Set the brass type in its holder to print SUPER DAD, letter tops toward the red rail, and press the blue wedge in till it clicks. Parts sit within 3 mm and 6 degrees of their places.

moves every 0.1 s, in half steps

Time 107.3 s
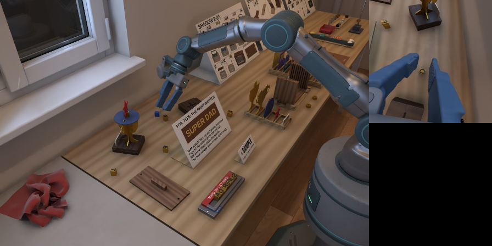C537 R478682515453580461436500577028e580595489

R501520498
R501512498
hold
hold
hold
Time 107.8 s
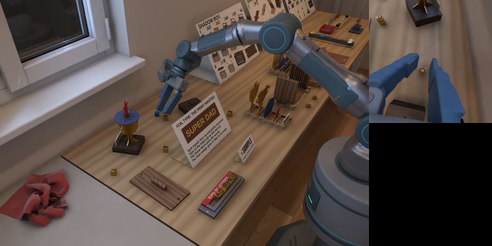C537 R477685516454580462437501578028e580596490

hold
hold
R501496496
hold
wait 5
R506508499499502502500
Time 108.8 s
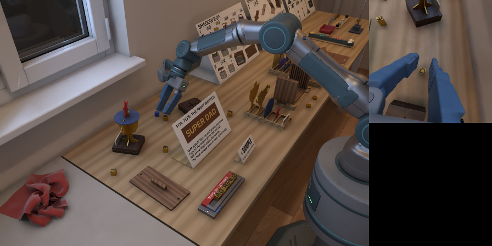C537 R477685515453580462437500578028e580596490

R508518499
R507524501
R504524498
R502524497
R501520496
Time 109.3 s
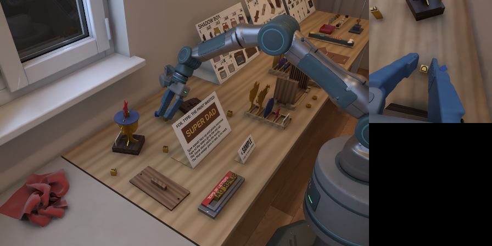C537 R478692516453579462438501578028e579598491

R505512494
R506504492
R505498494
hold
hold
R501498498502500501472
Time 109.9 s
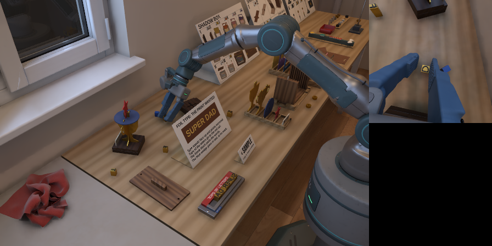C537 R479694515453579462438501578028e579598491

hold
hold
hold
hold
hold
hold
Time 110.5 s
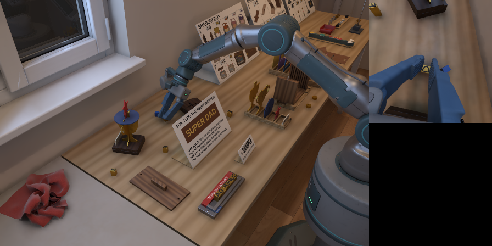C537 R479694515452579462438500578016e579598491

hold
R501480498
R504460495
R506436479498504496500
R511424457497506490500
R517416432494510485500
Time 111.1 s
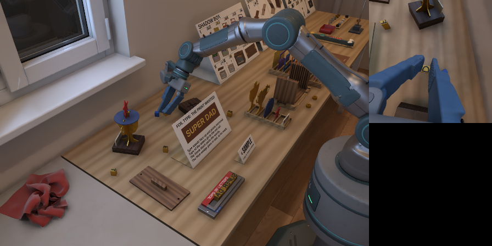C537 R480683511454580463440502580016e582591487

R526414412490512483500
R530408406486512482500
R531404405482510483500
R534406403479506484500
R538414397479504485500
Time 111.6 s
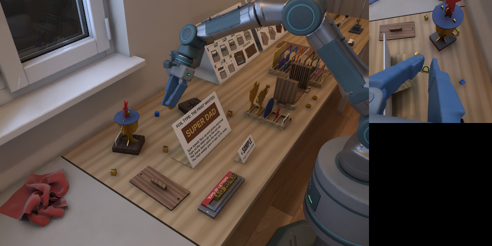C537 R487660488461581457450521584016e590574473

R543428390483498490500
R546446383487494495500
R549474376491490499500
R550498373496488502500
R551520376500484504500
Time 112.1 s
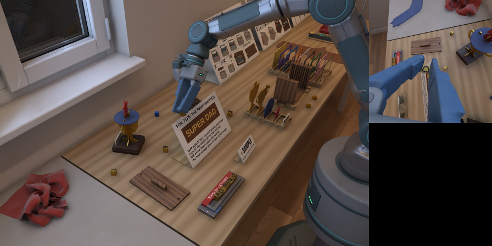C537 R498650458466578447447531579016e601562460

R551534380503484507500
R550546386506482509500
R549554389507482510500
R551560392507480513500
R549564394508480515500
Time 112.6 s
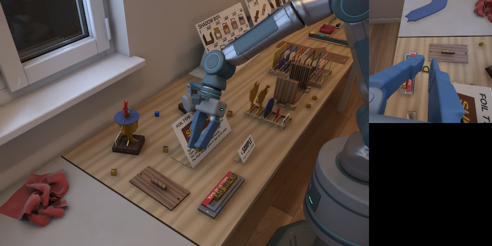C537 R510663428468578446433521571016e607557448

R549560398511480518500
R544556402514480520500
R538546418516482518500
R527540437513486512500
R515534465506492508500
